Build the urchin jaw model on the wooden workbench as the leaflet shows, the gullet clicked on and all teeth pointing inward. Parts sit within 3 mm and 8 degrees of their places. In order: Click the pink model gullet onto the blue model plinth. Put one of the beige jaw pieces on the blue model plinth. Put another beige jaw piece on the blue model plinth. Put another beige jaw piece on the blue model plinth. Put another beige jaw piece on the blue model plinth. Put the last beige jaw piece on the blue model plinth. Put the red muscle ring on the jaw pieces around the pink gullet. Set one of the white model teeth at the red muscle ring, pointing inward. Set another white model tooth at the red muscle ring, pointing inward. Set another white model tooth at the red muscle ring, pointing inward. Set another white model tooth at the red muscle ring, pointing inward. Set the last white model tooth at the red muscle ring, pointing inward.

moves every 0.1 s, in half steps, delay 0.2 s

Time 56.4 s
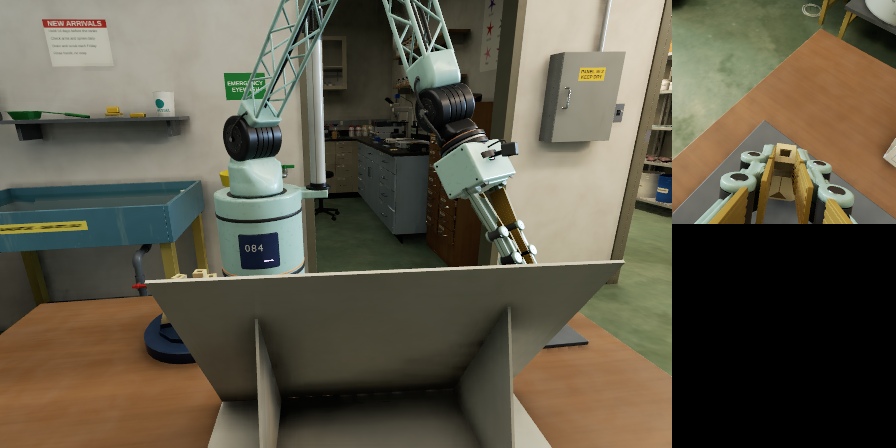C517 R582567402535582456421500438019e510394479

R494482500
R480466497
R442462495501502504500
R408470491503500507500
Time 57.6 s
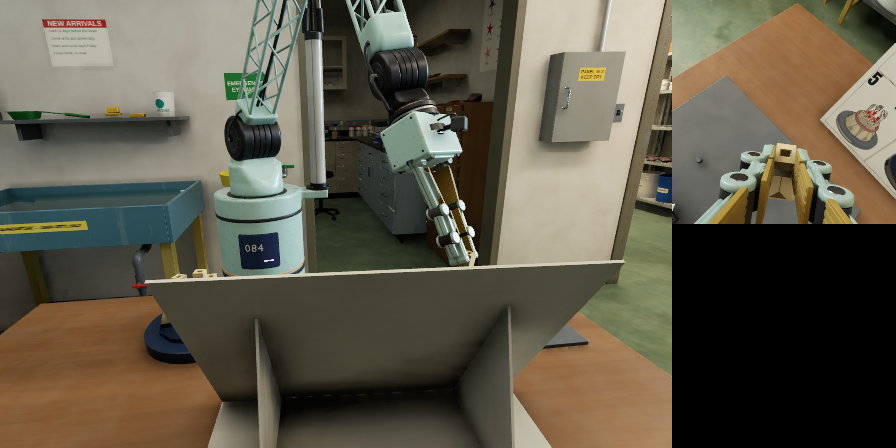C517 R550557399528588462429492430019e488382480

R486502497
hold
hold
hold
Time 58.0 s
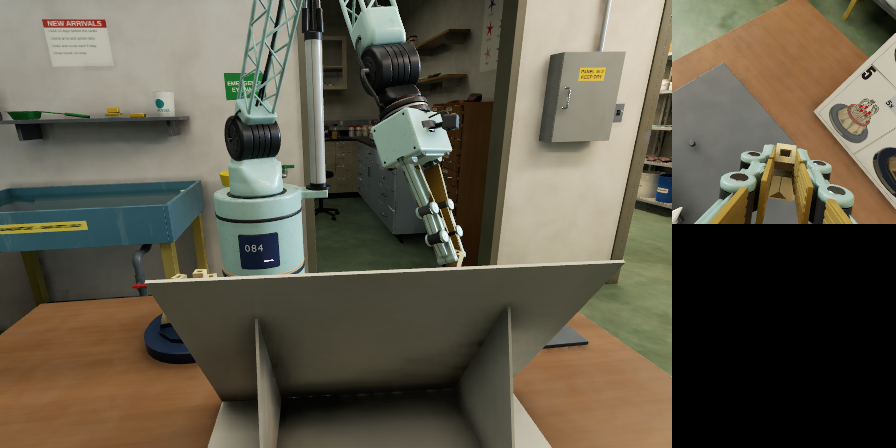C517 R546556399527589464433491427019e485381480

hold
R480498497500502500500
R458494497501502502500
R436488495502498506500
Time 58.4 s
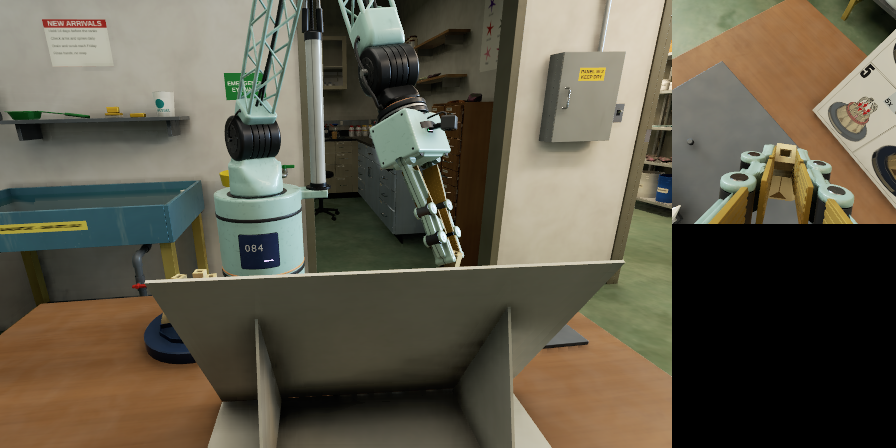C517 R545556399527589463432490427019e485381480

R413490491503494512500
R407490487502488516500
R406492490504482522500
R403492489505478524500
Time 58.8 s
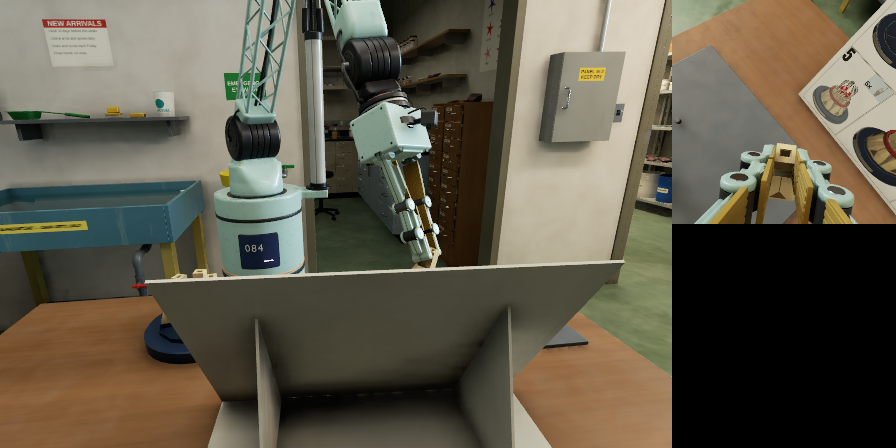C517 R533554398524590464434488426019e478378481

R407488487508472525500
R413488491509466524500
R412488489509464524500
R408488491511464522500
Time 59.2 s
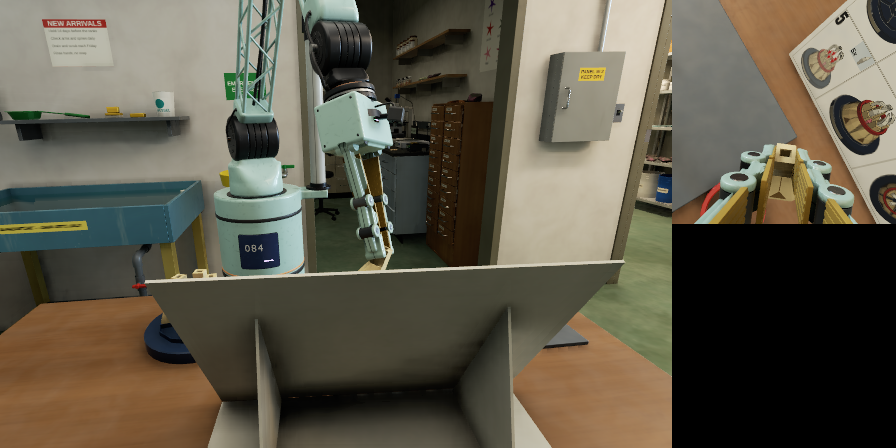C517 R513552396516594471451482415019e468375480

R408486491514464518500
R406488490515462516500
R404486490516460513500
R400488492519460510500
